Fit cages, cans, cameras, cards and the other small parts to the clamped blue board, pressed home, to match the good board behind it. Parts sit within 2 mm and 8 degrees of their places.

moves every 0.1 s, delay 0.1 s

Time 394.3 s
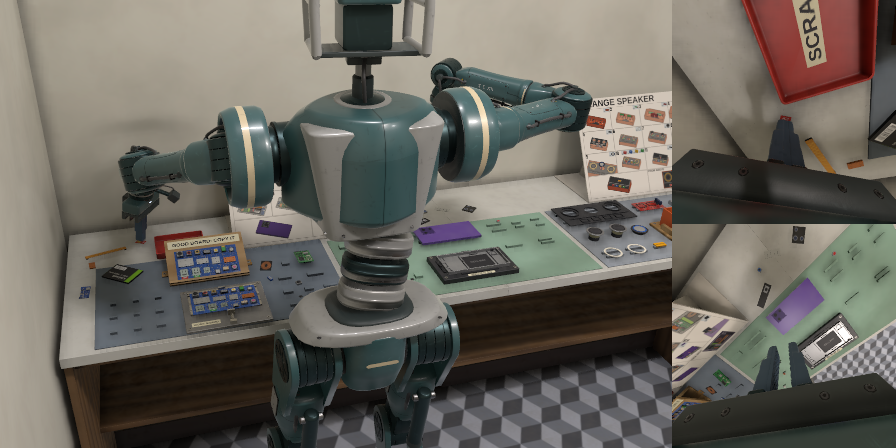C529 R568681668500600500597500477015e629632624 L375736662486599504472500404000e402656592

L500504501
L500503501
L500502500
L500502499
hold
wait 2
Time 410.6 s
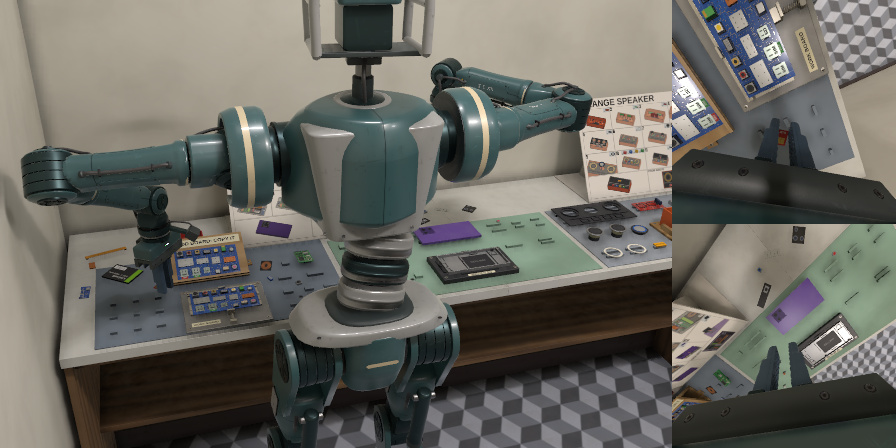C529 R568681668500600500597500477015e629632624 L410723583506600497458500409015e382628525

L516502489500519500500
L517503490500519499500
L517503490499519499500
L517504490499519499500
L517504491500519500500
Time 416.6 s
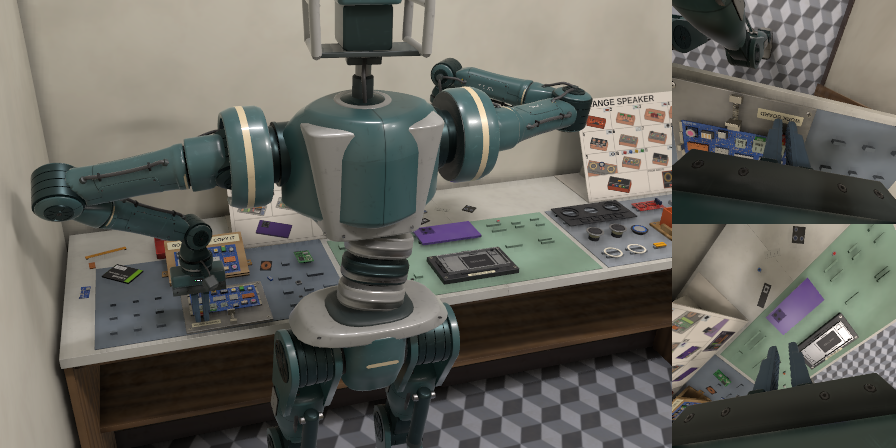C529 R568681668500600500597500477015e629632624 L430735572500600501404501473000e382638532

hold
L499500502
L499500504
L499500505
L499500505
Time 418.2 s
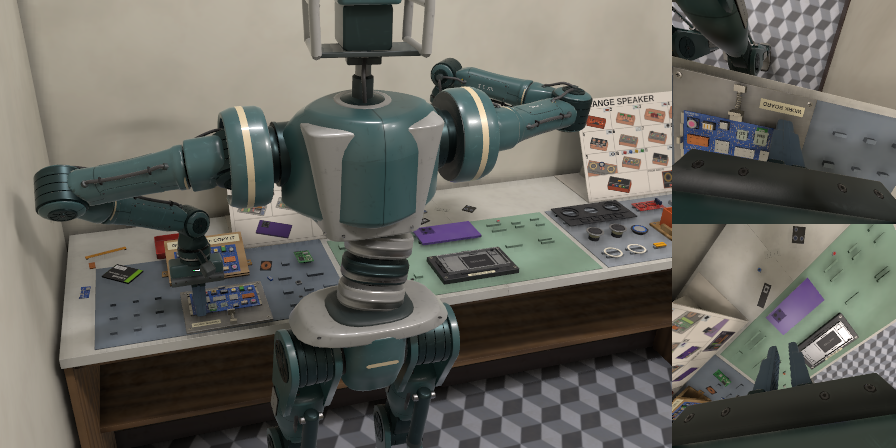C529 R568681668500600500597500477015e629632624 L429733575504599489404501473000e381640535

hold
L500502501
L499501502
L499501503
hold
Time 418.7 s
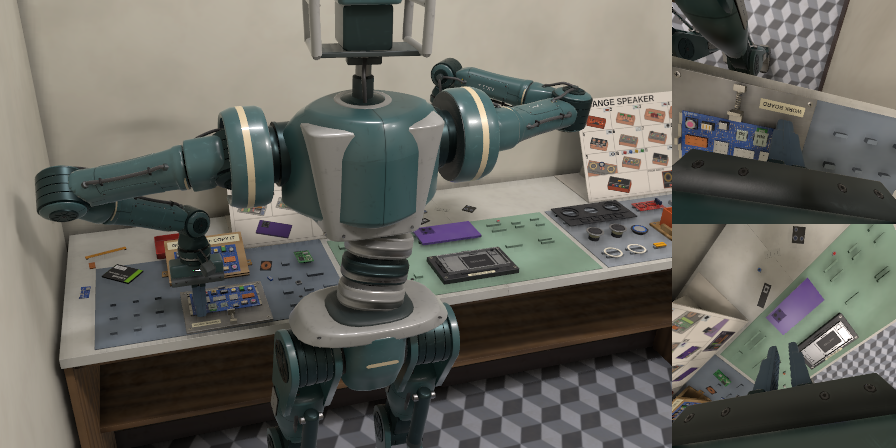C529 R568681668500600500597500477015e629632624 L429734576504599488404501473000e381641536

hold
L500499500
L500497499
L500494498500500500519
L501491496
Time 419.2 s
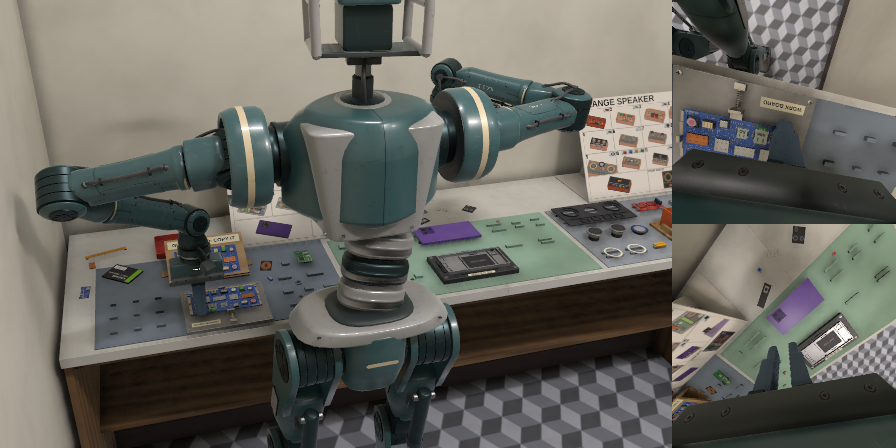C529 R568681668500600500597500477015e629632624 L429733576504599488404501473000e381641536

L502489495
L501493497
hold
L500500500
hold
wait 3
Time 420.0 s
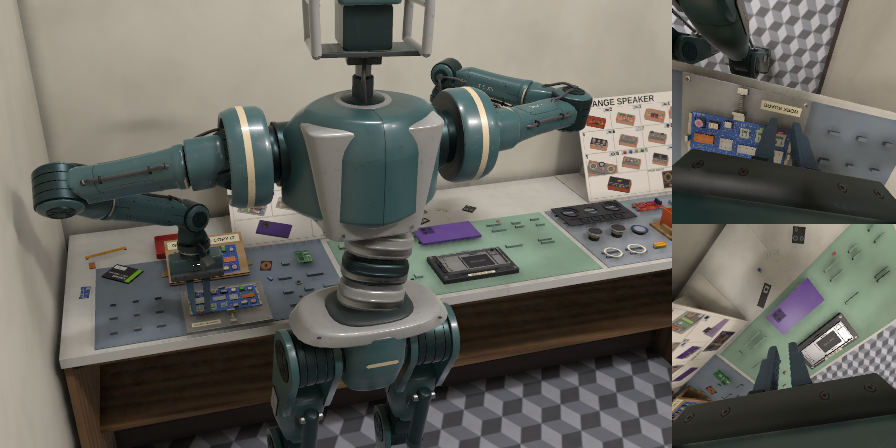C529 R568681668500600500597500477015e629632624 L430730574504599488404501473019e381638534

L500497501500500500526
L500494501
L500489504501500500500
L501485507502500501500
L502483514503500501500
L503482522504500501500
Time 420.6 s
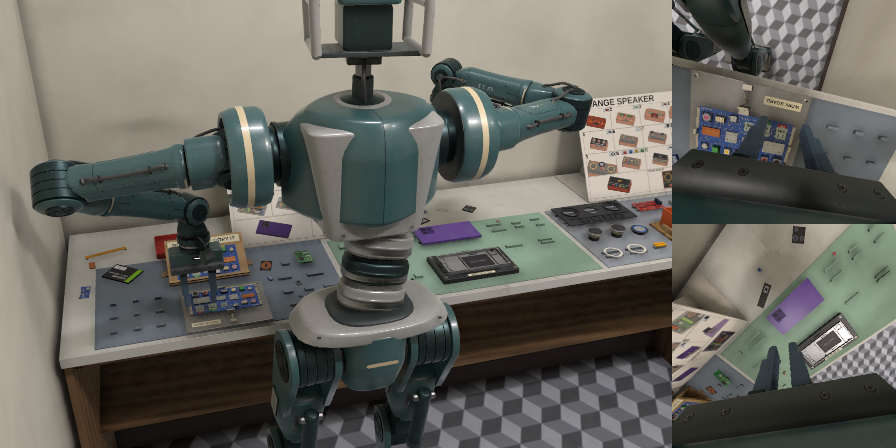C529 R568681668500600500597500477015e629632624 L430725576503599489404500473045e381637533

L504481529505500501500
L505482532505500502500
L505484529504500502500
L503487523503500501500
L502490515503500500500
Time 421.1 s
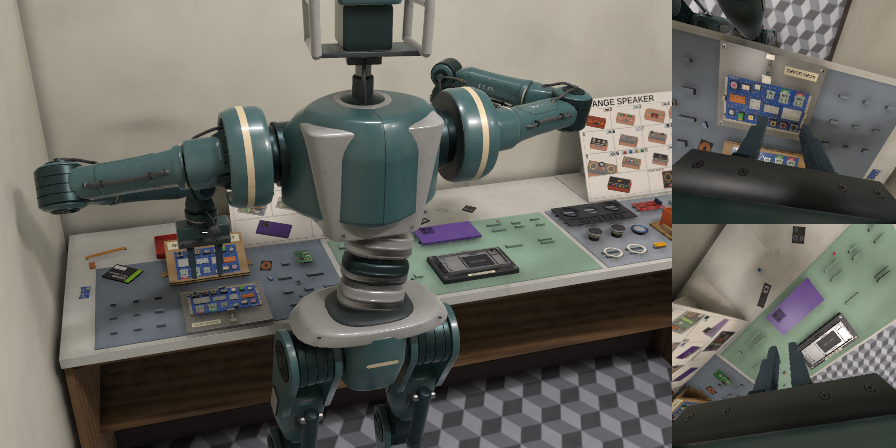C529 R568681668500600500597500477015e629632624 L432716590501600497404500473045e381640540

L502493509
L501497504
L500499502500500501500
hold
hold
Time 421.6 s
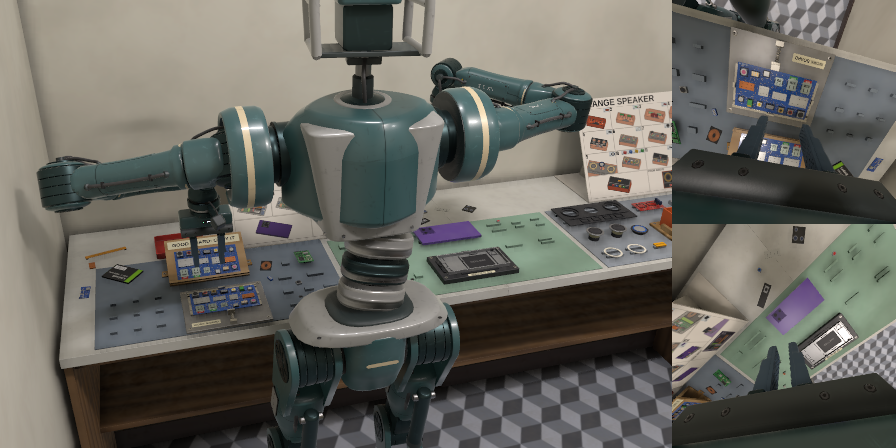C529 R568681668500600500597500477015e629632624 L432712595500600500404500473045e381640542

hold
hold
hold
hold
hold
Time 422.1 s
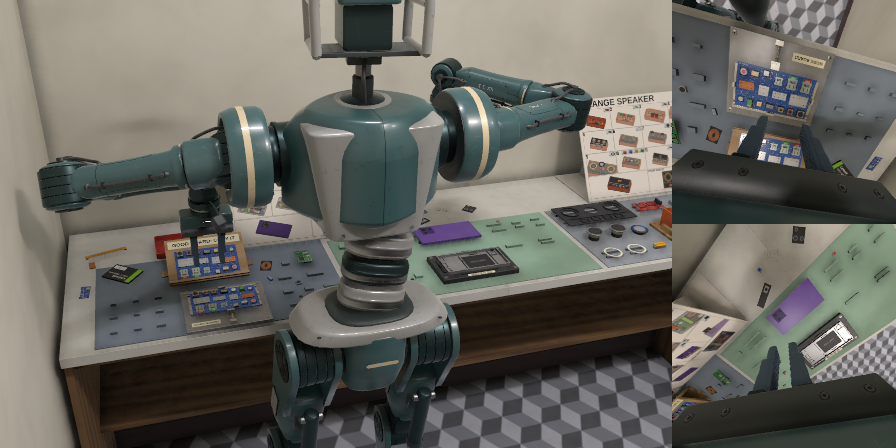C529 R568681668500600500597500477015e629632624 L432712595500600500404500473045e381641542

hold
hold
hold
hold
hold
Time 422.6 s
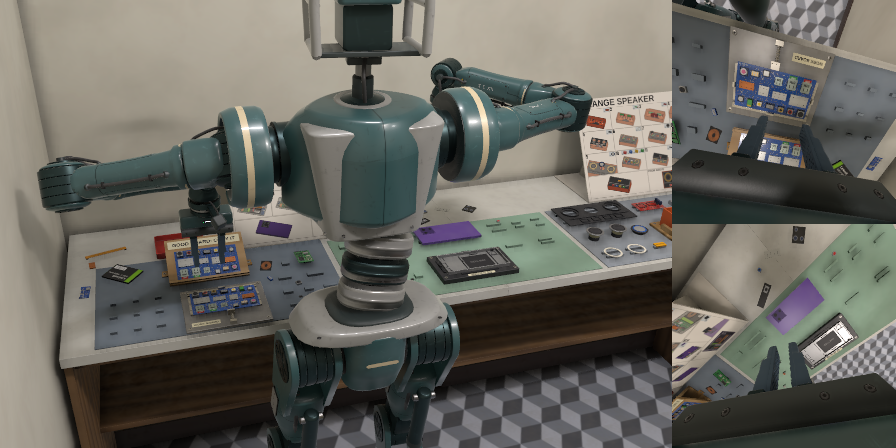C529 R568681668500600500597500477015e629632624 L432712595500600500404500473045e381641542

done
